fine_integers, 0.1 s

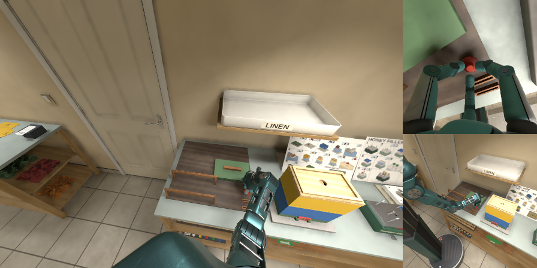R 524 217 894, 0 0 -100, -24 -97 0, 23, tips 0 -20 152, 17 10 152, -18 10 153. Base. Head 55 42. Camera 78 69 1692, 43 61 -67, 82 -57 0
52392,21700,89358,-31161,3738,58,2324,0,-1995,15210,1693,978,15221,-1754,1013,15273,0,0,0,9594,7321

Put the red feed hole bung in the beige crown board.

52397,21706,88449,-31155,3739,43,2365,0,-2014,15216,1717,1003,15234,-1765,1038,15236,2,0,1,9586,7321
